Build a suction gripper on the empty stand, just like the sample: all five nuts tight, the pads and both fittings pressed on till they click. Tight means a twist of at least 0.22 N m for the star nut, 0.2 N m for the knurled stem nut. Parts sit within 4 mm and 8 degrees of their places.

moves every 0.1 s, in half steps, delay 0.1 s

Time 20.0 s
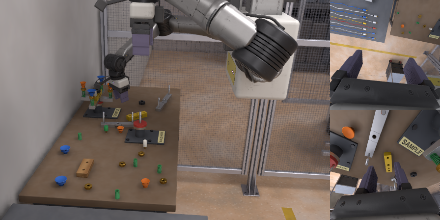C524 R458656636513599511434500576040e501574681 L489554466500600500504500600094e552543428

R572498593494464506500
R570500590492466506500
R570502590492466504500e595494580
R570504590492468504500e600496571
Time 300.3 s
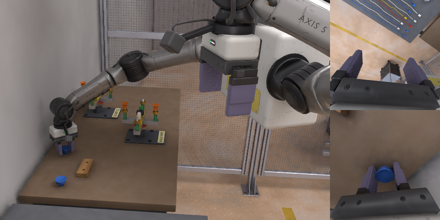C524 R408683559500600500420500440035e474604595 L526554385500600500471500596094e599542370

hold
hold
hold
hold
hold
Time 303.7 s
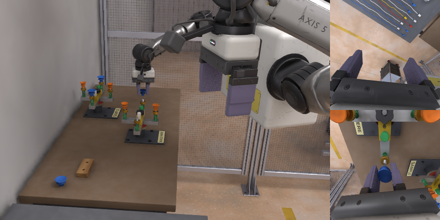C524 R481644623500600500401500487027e547571664 L526554385500600500471500596094e599542370

R500500500
hold
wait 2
R501508498
R501516498
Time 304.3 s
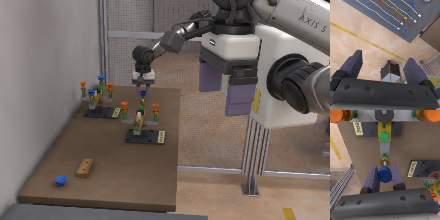C524 R481646623500600499401500488027e547571664 L526554385500600500471500596094e599542370

R501520498
R500516500
hold
R503514499
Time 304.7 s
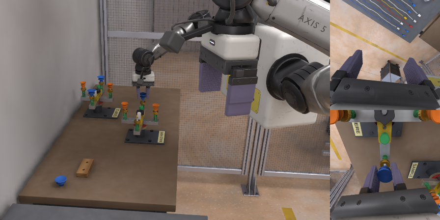C524 R481648623500600500401500488029e545571663 L526554385500600500471500596094e599542370

hold
hold
hold
hold
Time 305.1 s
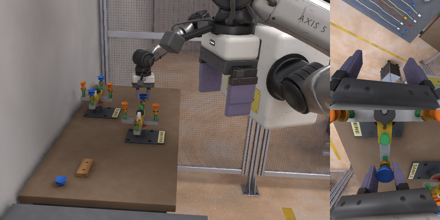C524 R481650623500600500401500488035e545571663 L526554385500600500471500596094e599542370

hold
R501506498
R503512499
R503518499
R503522499
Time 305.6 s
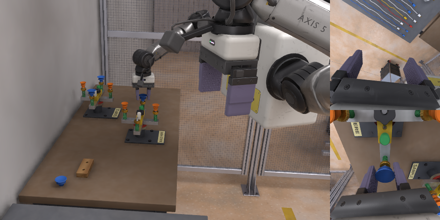C524 R481650623500600500401500488037e545571663 L526554385500600500471500596094e599542370

R503522497
hold
R503514497
R503506499
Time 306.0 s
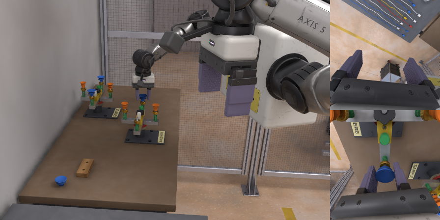C524 R481650623500600500401500488038e545571663 L526554385500600500471500596094e599542370

R501500498
R500496500
hold
hold
hold
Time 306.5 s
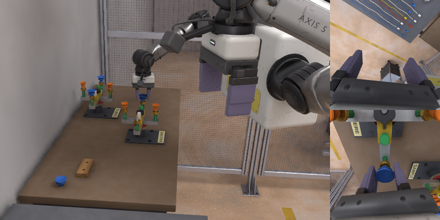C524 R481650623500600500401500488038e545571663 L526554384500600500471500596094e599542370

R500494500500500500510
hold
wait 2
R500498500
hold
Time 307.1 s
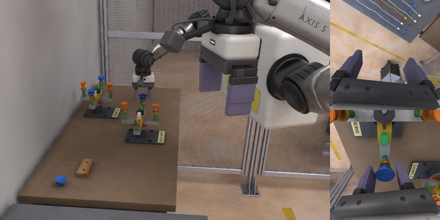C524 R481649623500600500401500488048e545571663 L526554385500600500471500596094e599542370

R500496500500500500505
R500474500
R498452495e514504503
R485446471
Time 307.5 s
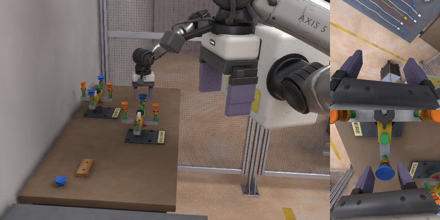C524 R481647623500600500401500488053e546571663 L526554385500600500471500596094e599542370

R468452445
R454472418
R445490403
R443506396
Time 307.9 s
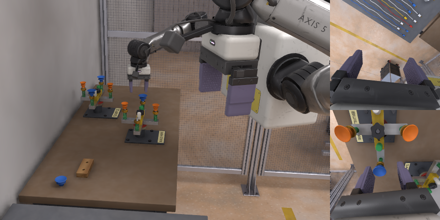C524 R475637612500600500401500488053e538572662 L526554385500600500471500596094e599542370

R443514396
R444518398
R442520397500500500500
R442524397
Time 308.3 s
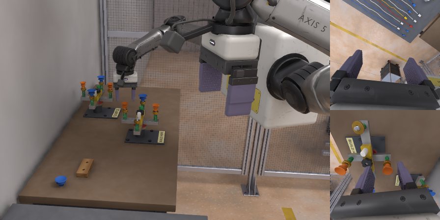C524 R463640590500600500401500488053e513577653 L526554385500600500471500596094e599542370

R444526398e404516424
R446528399
R446528401
R446532401
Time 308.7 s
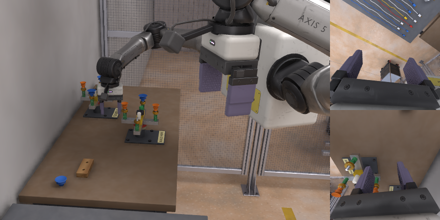C524 R451645568500600500401500488053e492581636 L526554385500600500471500596094e599542370

R446534399
R446536401
R447536403
R447538403
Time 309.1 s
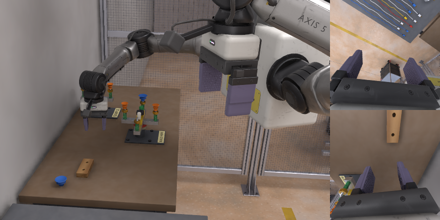C524 R440652546501600500401501488053e478587616 L526554385500600500471500596094e599542370

R445540403
R447544403
R446546405
R450548411
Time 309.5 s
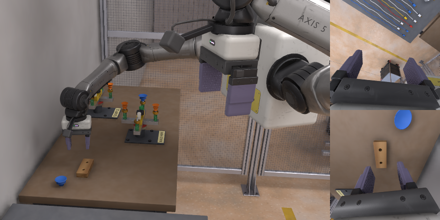C524 R428661525501600500401501488053e470593592 L526554385500600500471500596094e599542370

R456550419
R467546442
R480538467
R489522490
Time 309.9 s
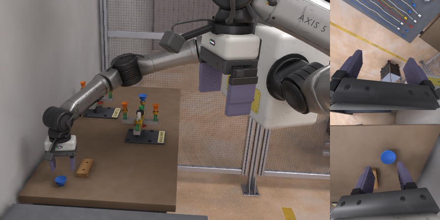C524 R419671508501600500401501488053e469600567 L526554384500600500471500596094e599542370

hold
hold
R497500501
hold
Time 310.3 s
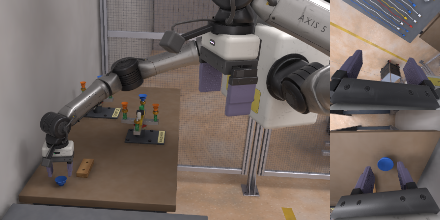C524 R418674506500600500401500488053e470602564 L526554385500600500471500596094e599542370

hold
R500514500
R500530500
R500538500
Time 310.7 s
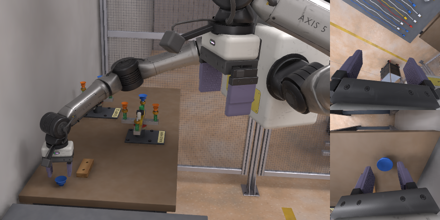C524 R418675506500600500401500488053e470602563 L526554385500600500471500596094e599542370

R500536500
R500528500
R500516500
R500506500
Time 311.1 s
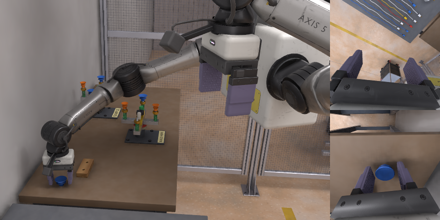C524 R418682506500600500401500488053e472606560 L526554385500600500471500596094e599542370

R500502500
R500502500500500500460
R500500500500500500460
R500500500500500500460
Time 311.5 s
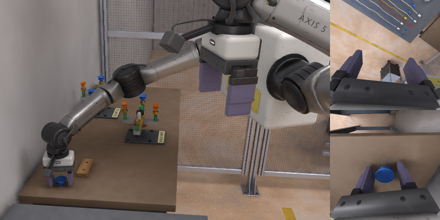C524 R418683506500600500401500488053e472607559 L526554385500600500471500596094e599542370

hold
hold
R500500500500500500460
R500500500500500500490
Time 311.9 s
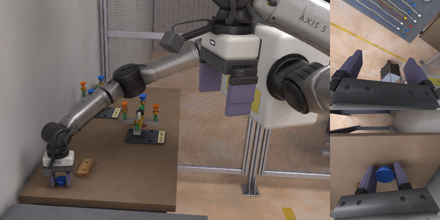C524 R418683506500600500401500488039e472607559 L526554385500600500471500596094e599542370

R500500500500500500490
R500500500500500500490
R500500500500500500490
R500500500500500500490
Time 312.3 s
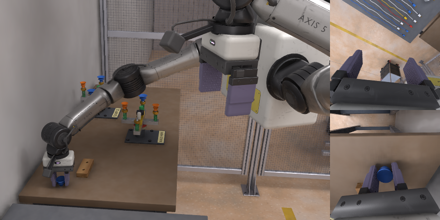C524 R418683506500600500401500488031e472607559 L526554385500600500471500596094e599542370

R500500500500500500490
R500500500500500500490
R500500500500500500490
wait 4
R507476509
R518452521
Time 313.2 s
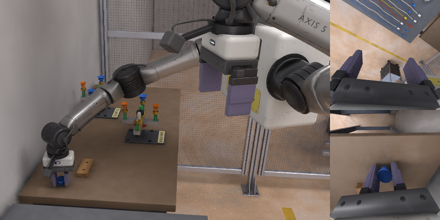C524 R418683506500600500401500488028e472607559 L526554385500600500471500596094e599542370

R534440543
R555438561
R569440575e499454625
R574442581
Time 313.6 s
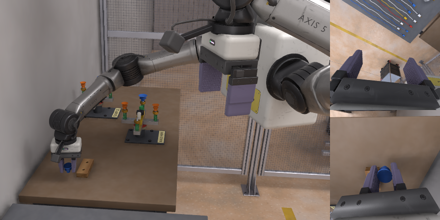C524 R425672514499600500401499488028e469600578 L526554384500600500471500596094e599542370

R574446581
R576450581
R577450584
R577452584
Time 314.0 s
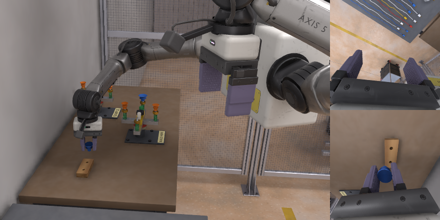C524 R441660531499600500401499488028e473591603 L526554385500600500471500596094e599542370

R577456584
R578458586
R580460587
R580464587
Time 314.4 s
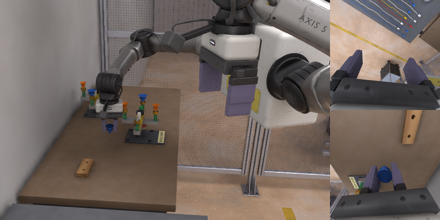C524 R457651550499600500401499488028e484586625 L526554384500600500471500596094e599542370

R579470584
R576478581
R558496565
R538510543
